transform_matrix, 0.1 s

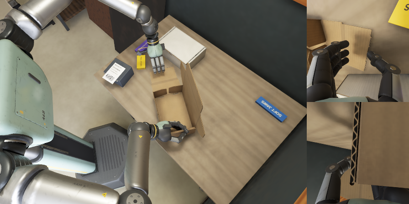R 593 -160 72, 82 -11 -56, 5 99 -13, 4, tips 0 -6 143, 23 18 147, 0 16 147, -23 -8 141. L 577 235 46, -3 -42 -91, 5 91 -42, 41, tips 0 31 145, 23 -28 147, 0 -28 147, -23 -29 147. Base. Camera 496 -374 967, 0 41 -91, 96 -25 -11
right matrix: -0.567 0.051 0.822 0.593 -0.077 0.991 -0.114 -0.160 -0.820 -0.128 -0.557 0.072; gripper: 0.004; thumb: 0.000 -0.006 0.143; index: 0.023 0.018 0.147; middle: 0.000 0.016 0.147; ring: -0.023 -0.008 0.141
left matrix: -0.999 0.045 -0.028 0.577 0.053 0.905 -0.421 0.235 0.006 -0.422 -0.907 0.046; gripper: 0.041; thumb: 0.000 0.031 0.145; index: 0.023 -0.028 0.147; middle: 0.000 -0.028 0.147; ring: -0.023 -0.029 0.147
base: 0.000 0.000 0.000

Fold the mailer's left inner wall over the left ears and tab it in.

right matrix: -0.577 0.047 0.815 0.594 -0.089 0.989 -0.120 -0.162 -0.812 -0.142 -0.567 0.063; gripper: 0.000; thumb: 0.000 0.010 0.135; index: 0.023 0.005 0.143; middle: 0.000 0.003 0.142; ring: -0.023 -0.006 0.142
left matrix: -0.999 0.044 -0.025 0.579 0.050 0.906 -0.421 0.233 0.005 -0.422 -0.907 0.029; gripper: 0.034; thumb: 0.000 0.029 0.145; index: 0.023 -0.026 0.147; middle: 0.000 -0.026 0.147; ring: -0.023 -0.027 0.147
